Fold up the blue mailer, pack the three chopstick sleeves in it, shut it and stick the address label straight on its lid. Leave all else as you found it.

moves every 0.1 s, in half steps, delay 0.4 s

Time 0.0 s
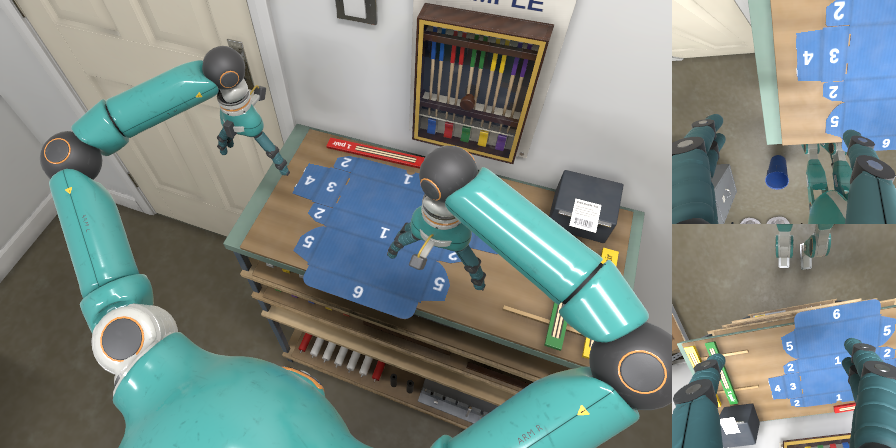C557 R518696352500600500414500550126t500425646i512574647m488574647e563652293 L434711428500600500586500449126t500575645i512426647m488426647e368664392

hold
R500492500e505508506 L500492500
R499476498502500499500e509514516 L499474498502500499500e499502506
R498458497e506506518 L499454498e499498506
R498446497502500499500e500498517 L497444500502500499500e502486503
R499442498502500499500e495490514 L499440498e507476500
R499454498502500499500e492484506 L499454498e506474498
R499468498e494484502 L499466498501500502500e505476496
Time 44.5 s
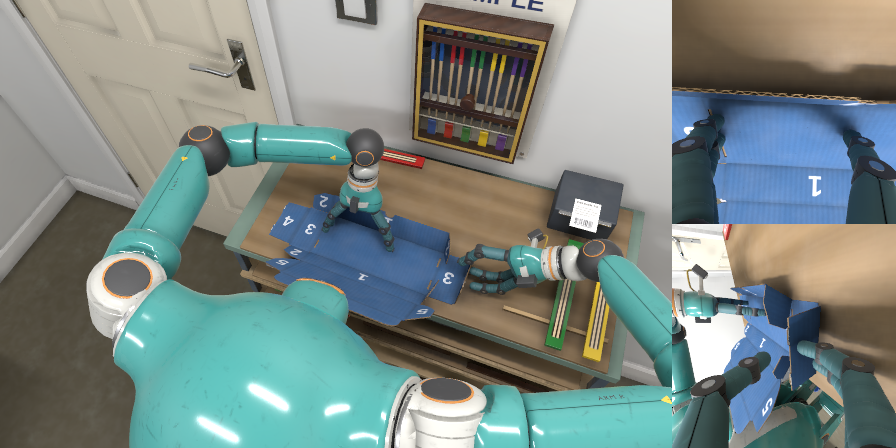C557 R539737371419553525548585477036t500477646i512523647m488537649e593680286 L485750401489597479590501456126t500575645i512427647m488426647e417684410

Li500509503
hold
Lt500491503
Li500508503
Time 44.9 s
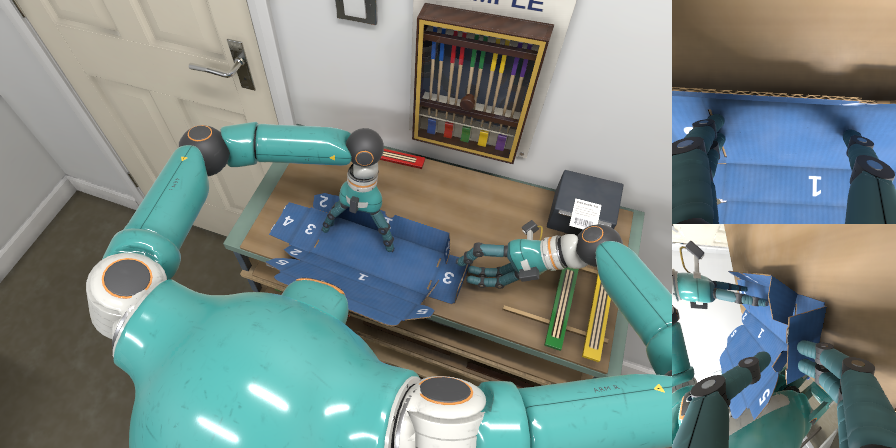C557 R539736371417553516551585483029t500477646i512523647m488523647e592682291 L485750401489597479590501456126t500575646i512427647m488426647e417684410

R500504503499502498500t500494500i500505500m500505500
R498508504496512491500t500486500i500515499m500513499
R496510505492522483500t500482500i500523499m500518500
R496510505492526479500i500522499 Lt500492503
R496512508492522479500i500515499m500508500 Li500508503
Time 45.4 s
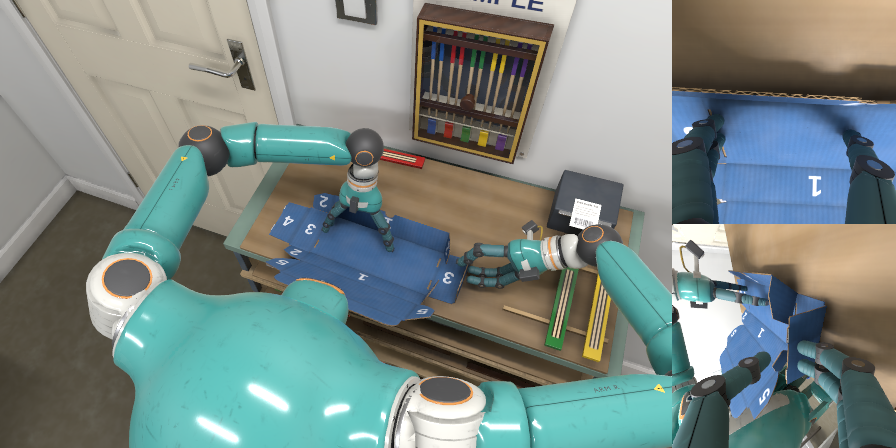C557 R539736371417553516551585483029t500477646i512523647m488523647e592682291 L485750401489597479590501456126t500575646i512427647m488426647e417684410

R490512510494514482500i500501500
R482508513497508490500i500495501
R476492515501504502500i500493501 Lt500492503i500507503
R472478516505502514500
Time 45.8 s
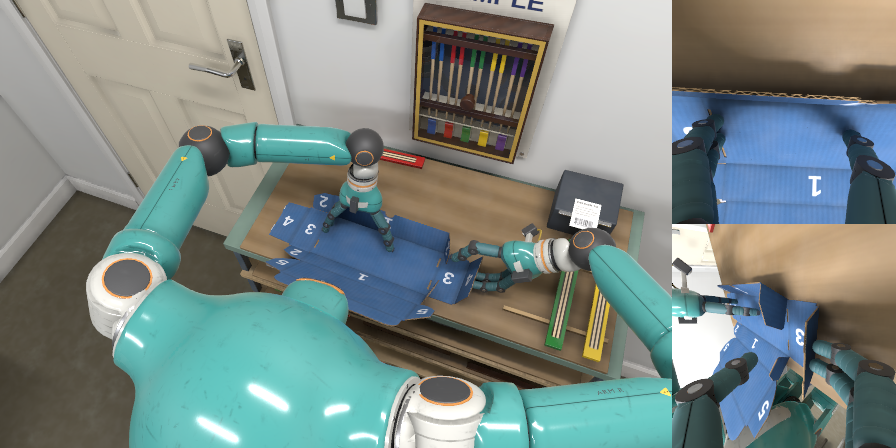C557 R538738372426563524556578472063t500460646i512543646m488538647e593677288 L485750401489597479590501456126t500575646i512427647m488426647e417684410

R469470518510502520500
R464468519512502523500m500498500 Lt500493503
R457472522510500520500i500495500
R458480524505500514500i500496500 Li500507503
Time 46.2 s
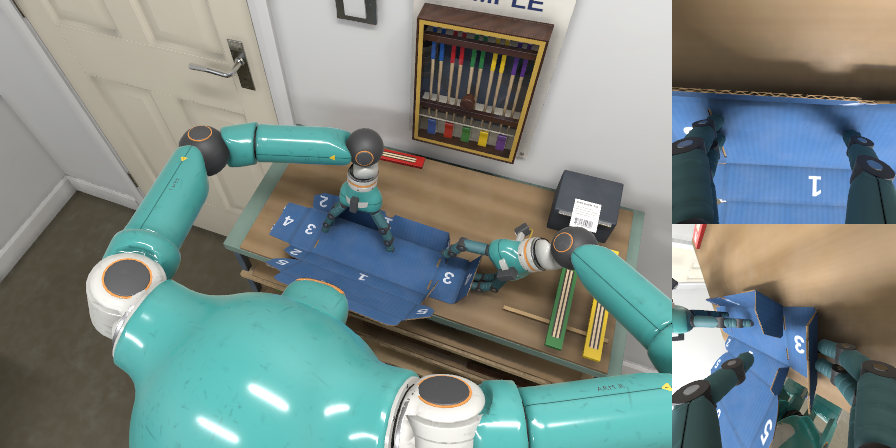C557 R535738374432568528560573466068t500458646i512543647m488542647e593675289 L485750401489597479590501456126t500575646i512427647m488426647e417684410

R458492524501500504500i500497500
R470502517498500497500e499496528 Lt500494502
R515508496499500498500e502490496 Li500506502
R557508475499500498500i500501500
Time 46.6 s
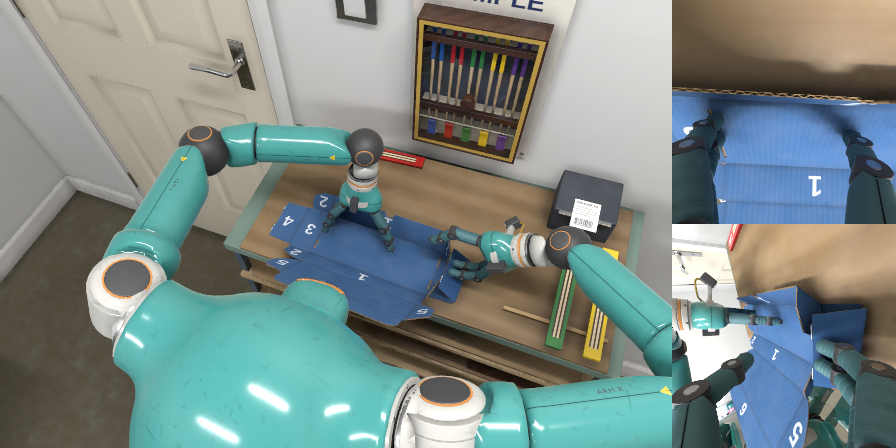C557 R527731378424556533548583471067t500458646i512542647m488541647e593678290 L485750401489597479590501456126t500575646i512427647m488426647e417684410

R571506468494500489500 Lt500494502
R565498470490498480500 Li500505502
R552464479489498478500i500501500
R536446485488498481500 Li500505502
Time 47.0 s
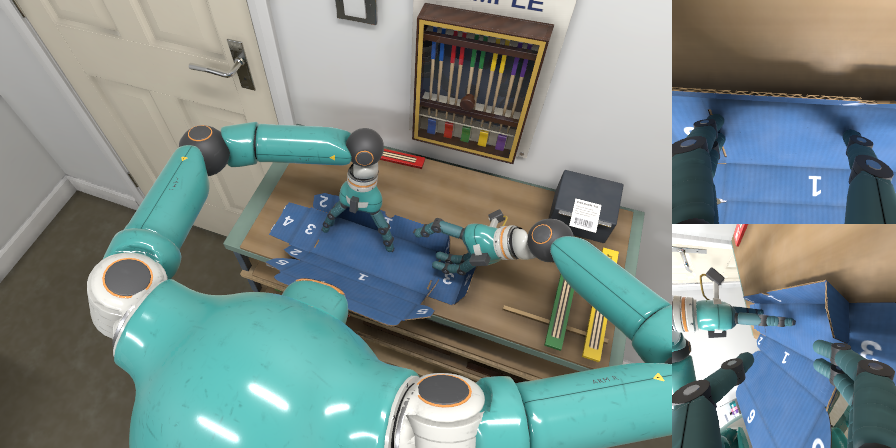C557 R522731380423555533547583471065t500458646i512539647m488541647e593678293 L485750401489597479590501456126t500575646i512427647m488426647e417685411

R518464494493498488500
hold
R501502502
hold
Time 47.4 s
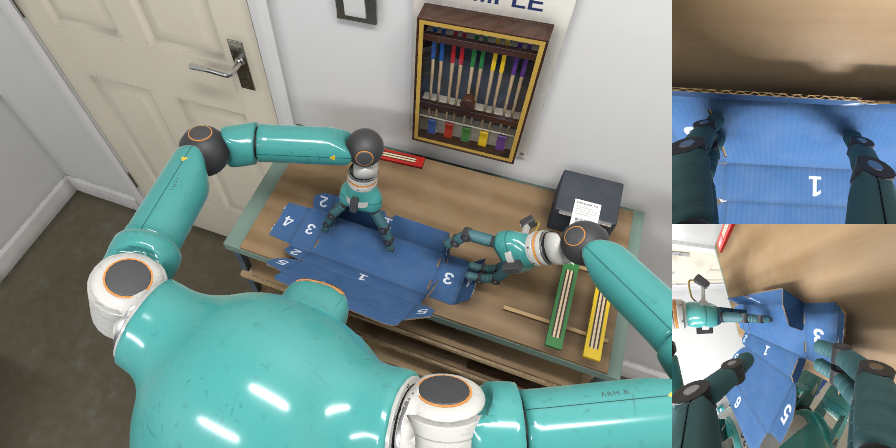C557 R536728373430565529557575467066t500458646i512540647m488541647e593670286 L485750401489597479590501456126t500575645i512427647m488426647e417684411

R494494505498500497500t500505500i500495500m500495500 L496512501i500504501
R472470516491498484500 L496478501
R451454529489496471500t500505500i500495500m500495500 L492442503501504502500t500495502
R441468531491492467500t500505500i500495500m500495500 L486420505502514493500t500501500i500499500
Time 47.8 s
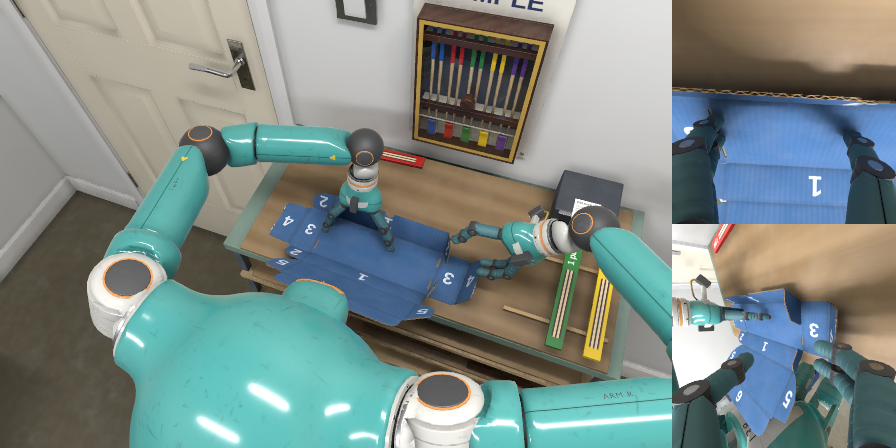C557 R539723372434570527561571465066t500458646i512541647m488541647e593667285 L485750401489597479590501456126t500575645i512427647m488426647e417684411

R440498530491486467500t500502500i500499500m500499500 L473432507505526486500t500504499i500497499e458454507
R441518531493482468500t500509498i500493499m500493499 L458460511506540478500i500496499
R444526532495482469500t500501500i500499500m500499500 L449480515509552471500t500502499
R443532530495482469500t500510498i500492499m500492499e461494601 L443490517509558468500t500501499
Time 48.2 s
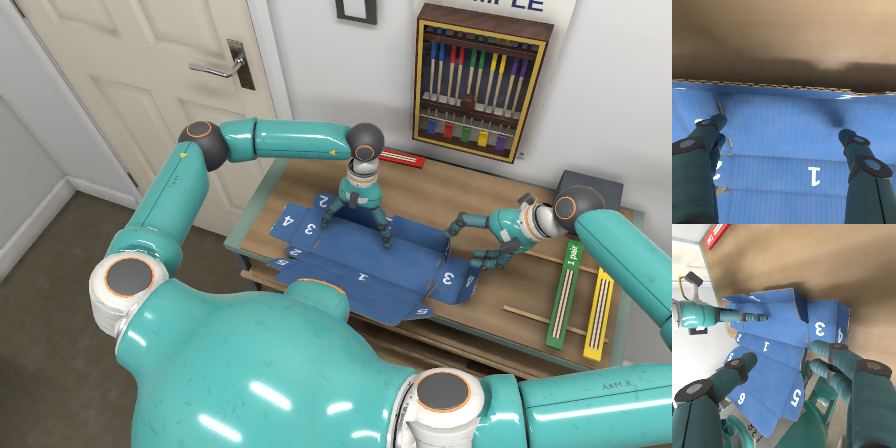C557 R533718375442578522569562463057t500462646i512536647m488537647e592664292 L484744401488597480590502456125t500570647i512430648m488426647e417681411

R443530527495480469500t500499500i500500501m500499500 L444490519509560468500
R443528527495480469500i500501500m500501500 L444490519509560468500
R444528529496482468500t500496501m500502500 L444490519511558467500
R444530529496482468500 L444490519509558466500
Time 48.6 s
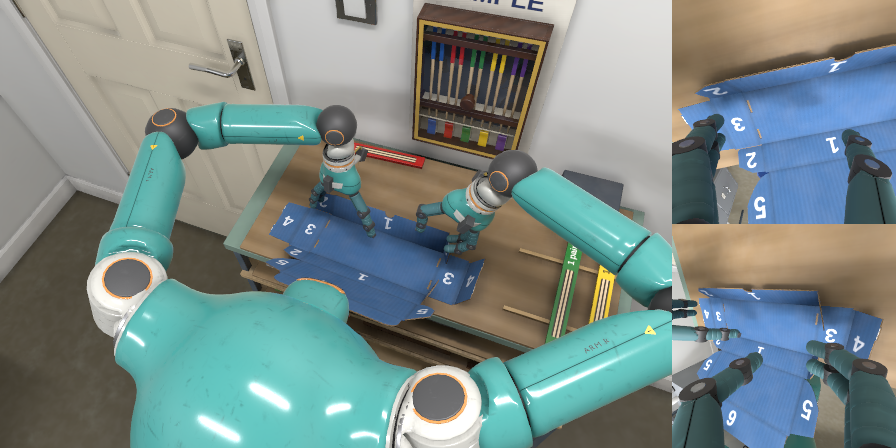C557 R521720381461591512586541470046t500468645i512532646m488532646e587663313 L477733404499599487573492432126t500574646i512426647m488426647e402674413

R446536525496482471500 L443492520508558467500
R457548519496486478500 L443492520509560468500
R474558512498490487500 L446490518511560467500
R489562506 L449490518511558467500
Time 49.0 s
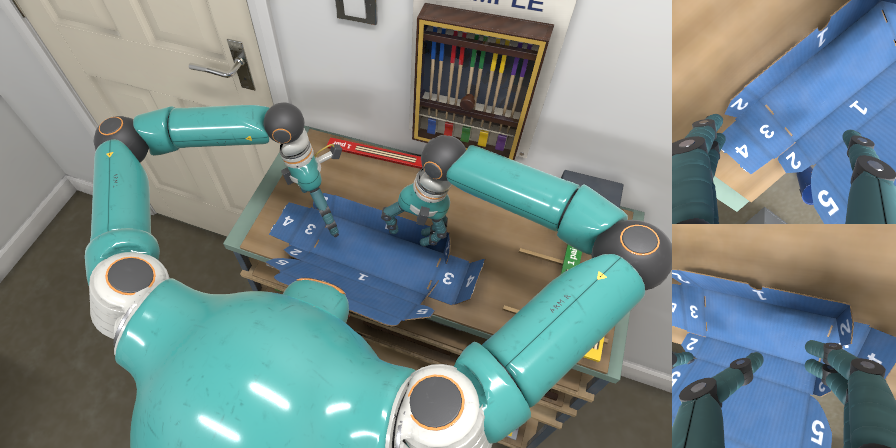C557 R509726387482598504597518482046t500468645i512531646m488531646e575662335 L465730408519598491533485407126t500575645i512426647m488426647e379675409

R498558501e492526509 L450502513513554463500
R500550500500500500500 L460532493520538453500
R499540498 L471550477523520451500
R499526498 L482542479518506464500
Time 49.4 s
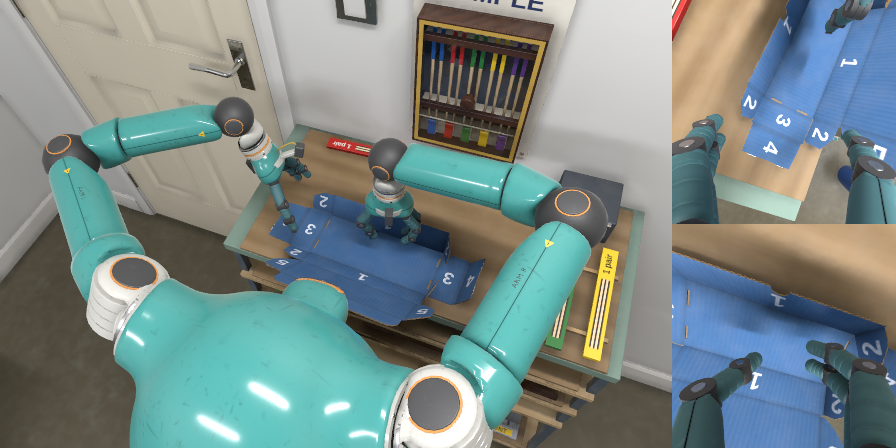C557 R500736392500600500600500492047t500467645i512532646m488531646e561665349 L453727412538591485487490401126t500575645i512426647m488426647e359674400

R500512500 L492530486512500479500e473492470
R501508502 L499526488508498484500e483492480
R500510500 L498524487506498485500e488498484
R500508500 L495522486506498485500e487504482
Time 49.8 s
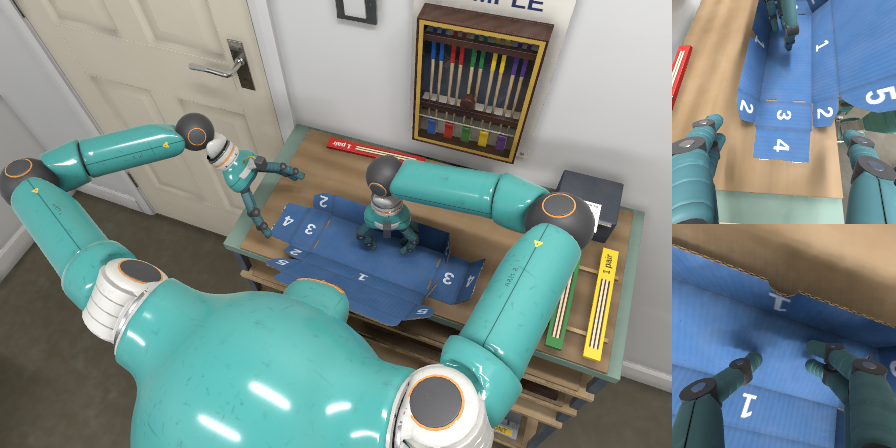C557 R500747392500600500600500493047t500467645i512532646m488531646e560670350 L444732412561577484460513409126t500575645i512426647m488426647e343675387

R500512497 L498526484506500485500e487526482
R500514497 L500526487505500484500e479558471
R500516497i500499501m500500501 L497520492505498486500e479566465
L494508499e489536478
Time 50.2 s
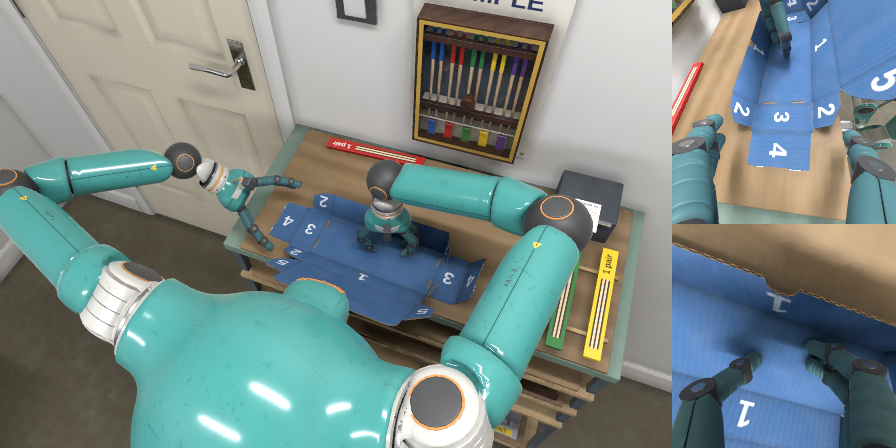C557 R500749392500600500600500493047t500467645i512532646m488531646e559671350 L443737409572569490463526411126t500575645i512426647m488426647e338673381

Rt500499501
hold
L501500502
hold
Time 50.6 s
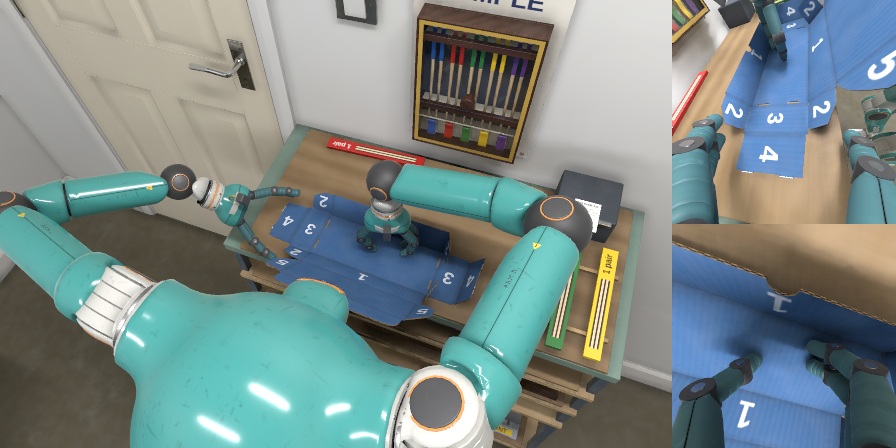C557 R500749392500600501600500493047t500468645i512533646m488532646e560671350 L443742406579561494468533411126t500575645i512426647m488426647e334683375

hold
Ri500498501
Rt500498501
L501498504
Rm500501501
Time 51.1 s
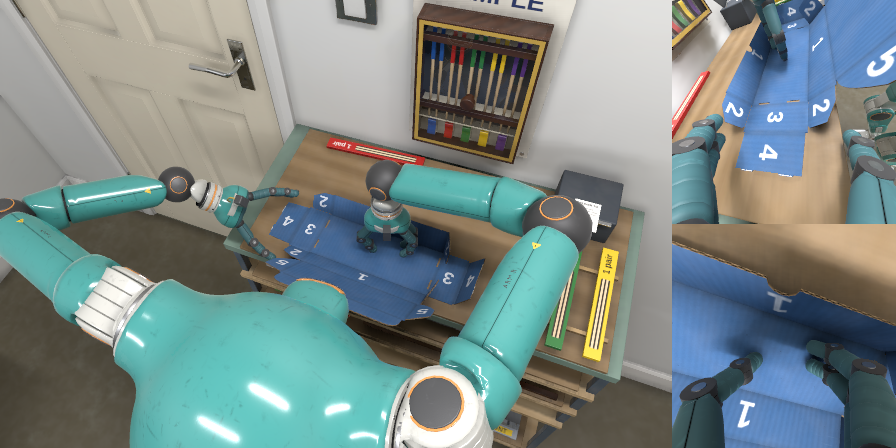C557 R500749392500600501600500493047t500468645i512532647m488532646e559671350 L442742406580560494468534412126t500575645i512426647m488426647e334684374

Ri500498500
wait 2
L524500492
L545500484
Rt500498500 L554498489
L554494499500502500500
L552490506497502500500
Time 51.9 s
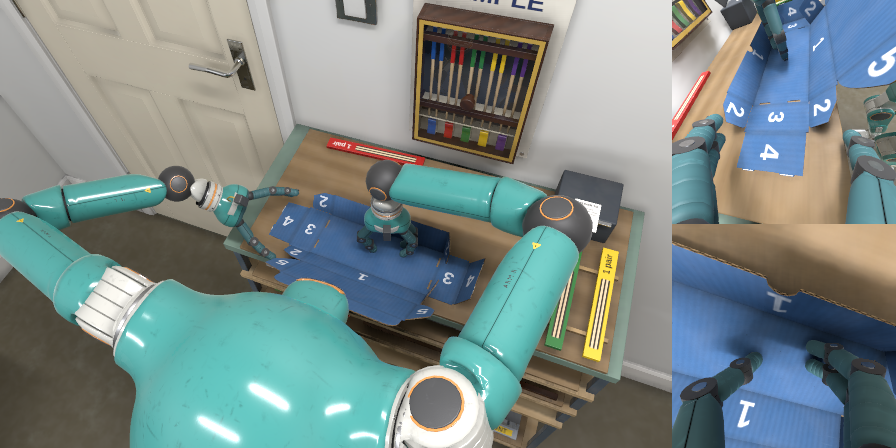C557 R500749392500600501600500493047t500468646i512532647m488531647e559671350 L443742406579560494468534412126t500575645i512426647m488426647e334684374

L553486511494502502500
Rt500498501m500502501 L555488514487504502500
L552492516484506502500
L533494511488504501500t500498501
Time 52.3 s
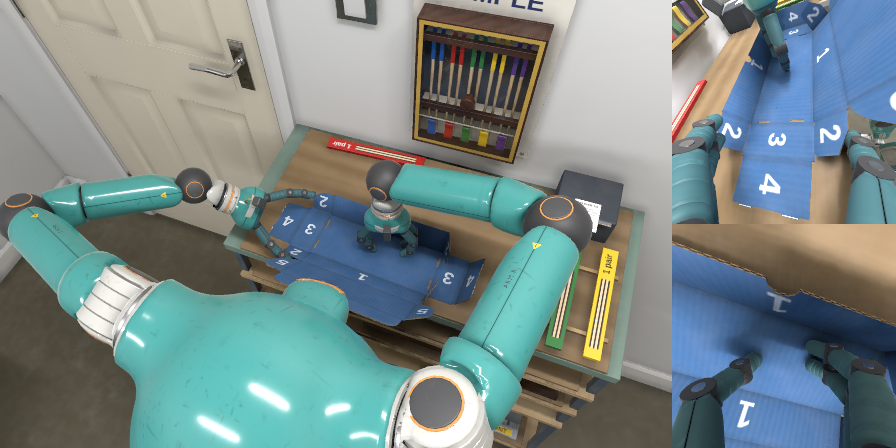C557 R500749392500600501600500493047t500467645i512532647m488531647e559671350 L453742404580560494467534412126t500575645i512426647m488426647e339689381

L515496504
Lt500496502
Rt500497501
Lt500498501
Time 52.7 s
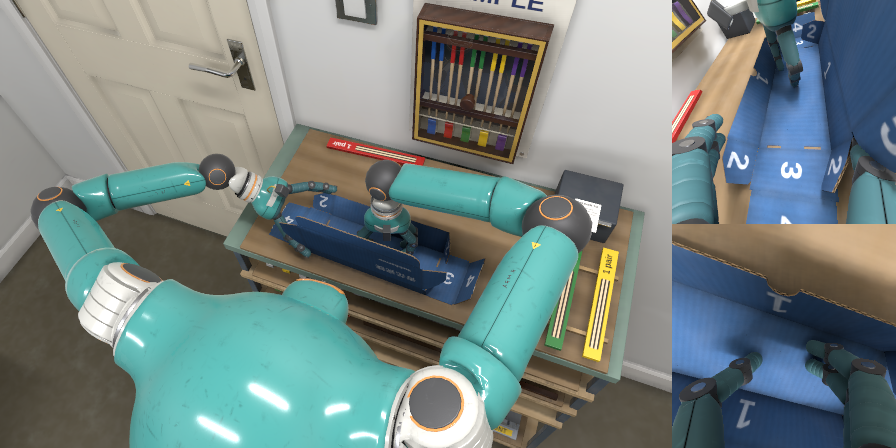C557 R500749392500600501600500493047t500467645i512532647m488531647e559671351 L464739406578561486463526411126t500577644i512426647m488426647e349696389

Ri500498500 Lt500503499i500496498m500495498
Lt500512492i500486492m500486492
Rt500496501 Lt500519487i500477486m500477486
Rm500500501 Lt500517486i500477484m500477484
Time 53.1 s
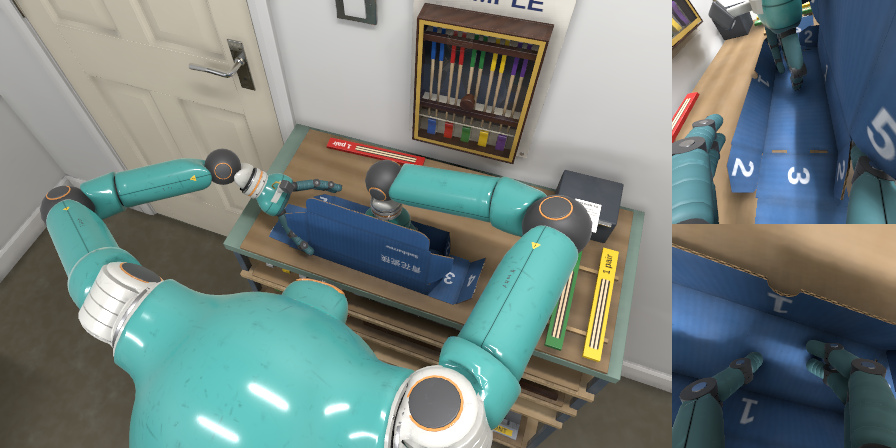C557 R500749392500600500600500493047t500468645i512532647m488533647e559671350 L466739407578560484462525411126t500577645i512426647m488426647e351697390

Rm500499501 Lt500515487i500484488m500484488
Rm500499500
Lt500505495
Lt500502497
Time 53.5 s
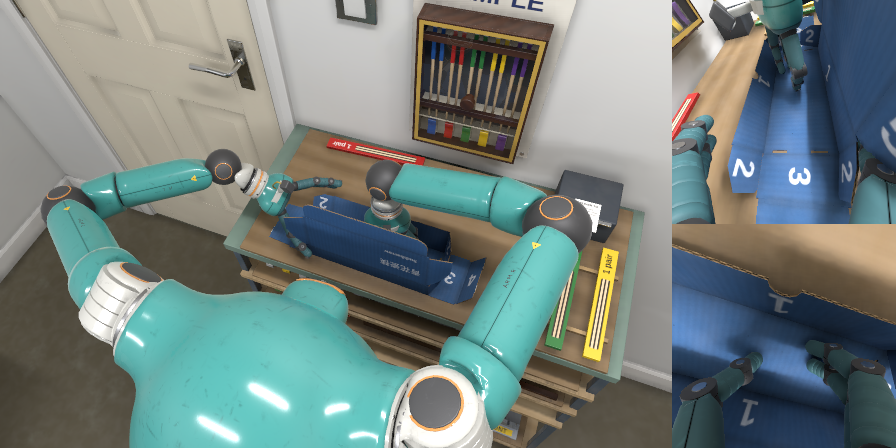C557 R500749392500600500600500493047t500468646i512531647m488533647e559671350 L466739407578560484462525411126t500588638i512414640m488414640e351697390

hold
L501504502492500503500t500495504i500507504m500507504
Ri500499500 L505516506478504507500t500489509i500513508m500513508
Ri500500499 L508528511463510507500t500489509i500513508m500513508
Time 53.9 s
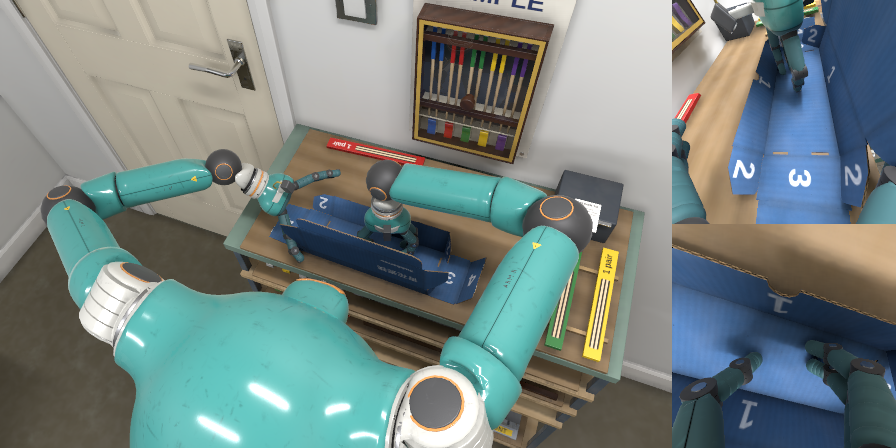C557 R500749392500600500600500493047t500467646i512531647m488532647e560671350 L466739407578560484463525411126t500602626i512399630m488398629e351697390

Ri500500499 L510532513459512508500t500490509i500512508m500512508
Ri500501500 L510528510463510507500t500490507i500512508m500512508
L506516505481504504500t500503498i500511508m500512508
Rm500498501 L502510499i500511506m500512506
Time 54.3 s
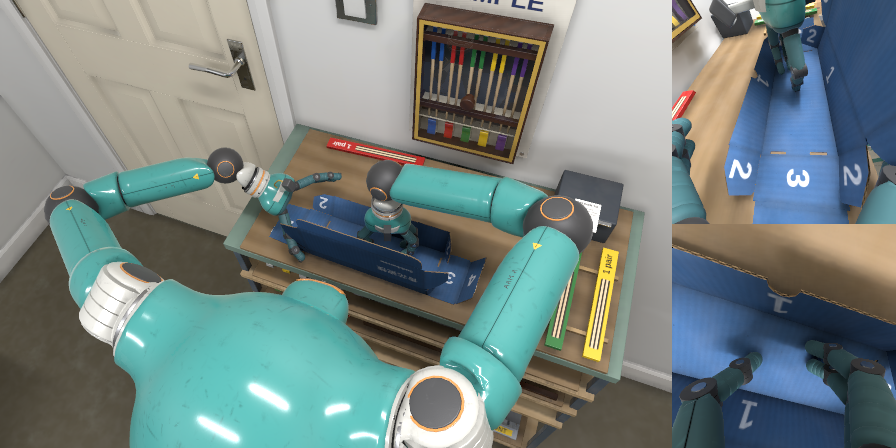C557 R500749392500600501600500493047t500467646i512531647m488532646e560671350 L467740407577560479461518410126t500597629i512405633m488405633e353698391

L499506496t500505496i500513504m500512504
L498504497t500492505i500504501m500501500
L499502498503500500500t500489507m500496499
L499502498504500499500t500487508i500501501m500496499
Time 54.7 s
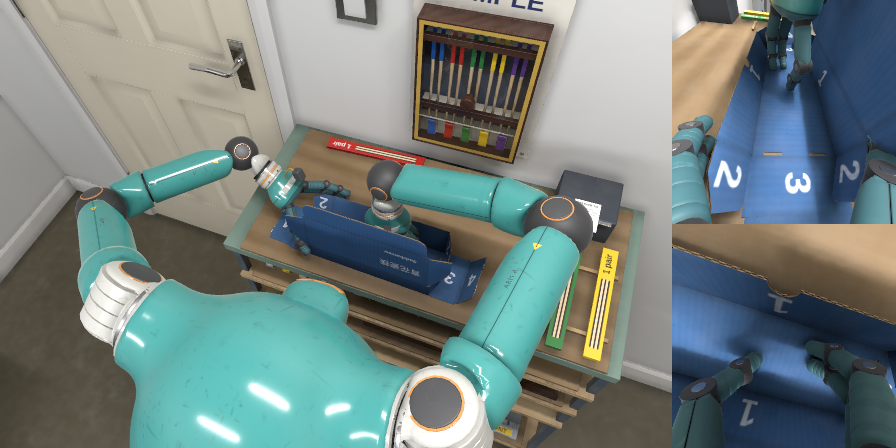C557 R500749392500600500600500493048t500467645i512531646m488533646e560671350 L468745408572556459455493411126t500590636i512419643m488419642e362705394

Rt500496500 L499502498t500491506m500500501
L500504497503498498500t500495504m500505503
Rm500497501 L500504497t500498502i500502501m500505502
R499516498t500496501 L499504496502498499500t500495503i500505501m500507503
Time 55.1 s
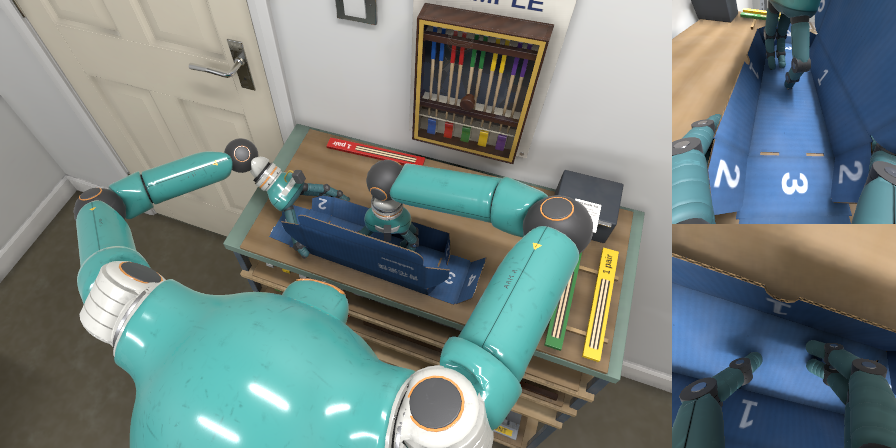C557 R500749392500600500600500493048t500467646i512532646m488533646e560671350 L468746407572556460455494411126t500590635i512427646m488424645e361705394

L501504494503498500500t500494503i500506501
L501502494t500493504i500507501m500505501
L502502496502500499500t500494503i500506500m500505500
L502502496503500498500t500492504i500506500m500507500
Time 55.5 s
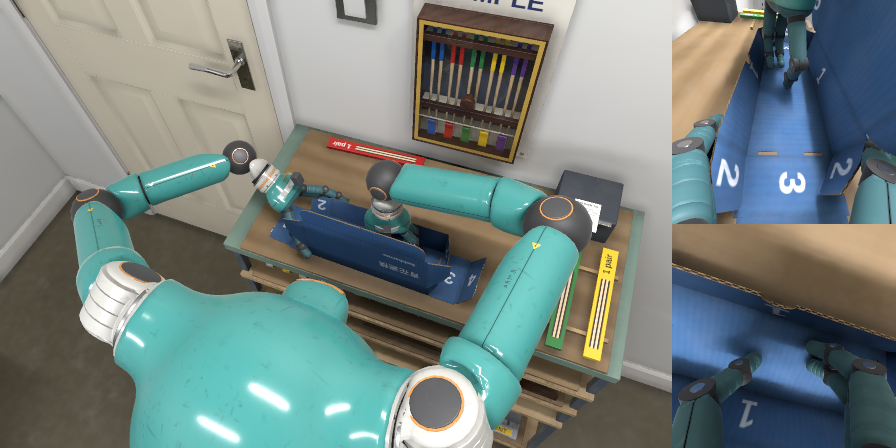C557 R500749392500600500600500493048t500467645i512531646m488532646e559671350 L467746406573556461455496411126t500585640i512429647m488425646e360705393

L502502496i500505500
L500502497503498500500t500492504i500506500m500505500
L500502497t500492504i500507501m500504500
L502502496502498499500t500492503m500506500
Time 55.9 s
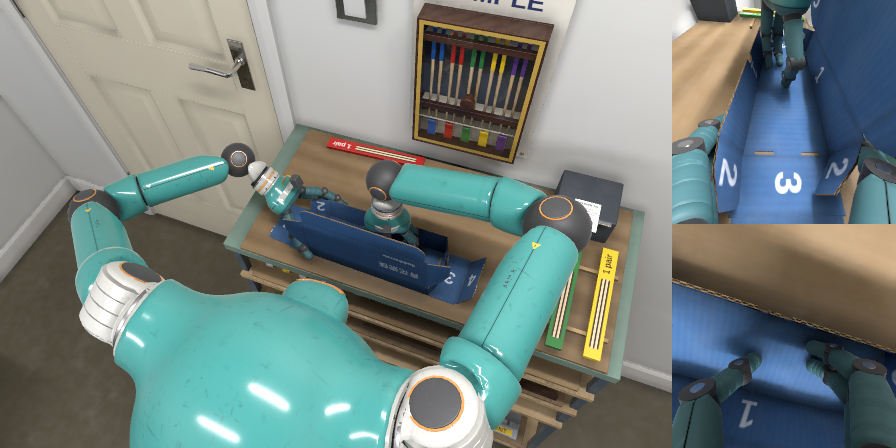C557 R500749392501600500600499493048t500467645i512532646m488532647e559671350 L467746405573557462456497410126t500580642i512436648m488432648e359704393

Lt500492503i500507501m500506501
Li500507500
Rt500497502 Lt500496501i500506500m500504500
Lt500498500i500503500m500502500
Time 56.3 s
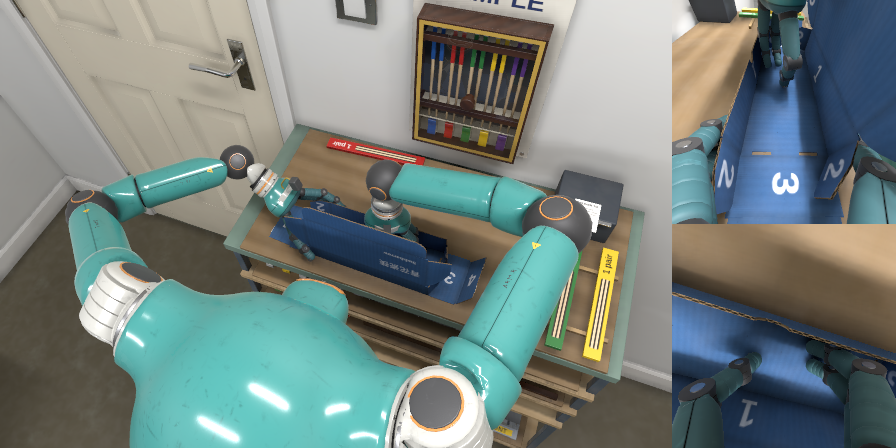C557 R500749392500600500600500493048t500467645i512532646m488532647e559671350 L467746404573557463456499410118t500575645i512440648m488439648e358704392

Lt500500499i500501500m500500499
hold
L500500500t500501500i500501500m500499500
Li500501500m500499500
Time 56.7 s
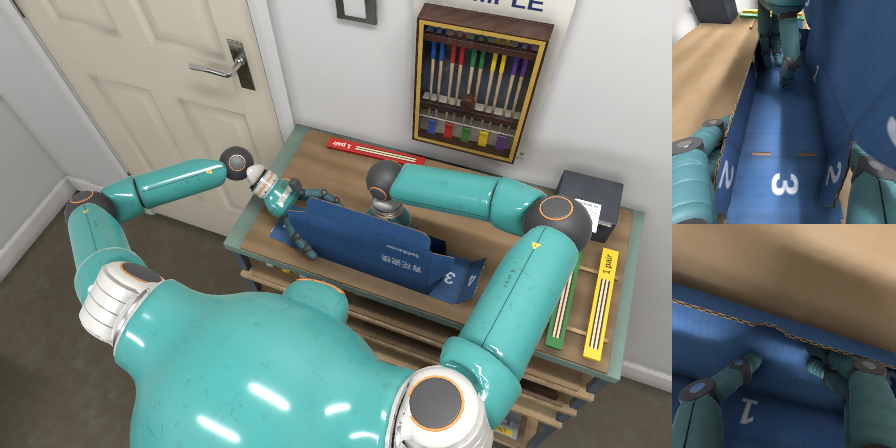C557 R500749392500600500600500493048t500467645i512532646m488532647e559671350 L467746404574557464456500410111t500570647i512443648m488442648e357704392

Rt500496500m500497500 Li500500499
Lm500499500
Lt500499500
Rm500497500
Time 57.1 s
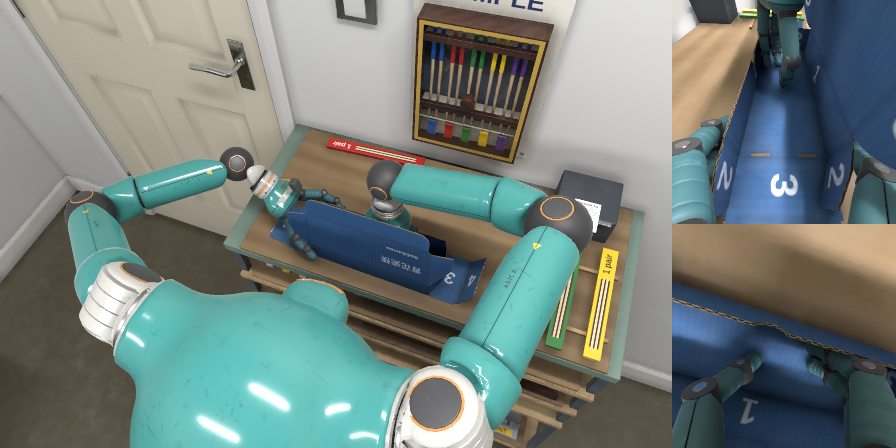C557 R500748392500600500600500493048t500467646i512532646m488532647e560671350 L467746404574557464456500410114t500572646i512441647m488440647e357704392

hold
Lt500500501i500501501
R499494498t500487501i500510501m500507501
R500450500t500485500i500512500m500509500
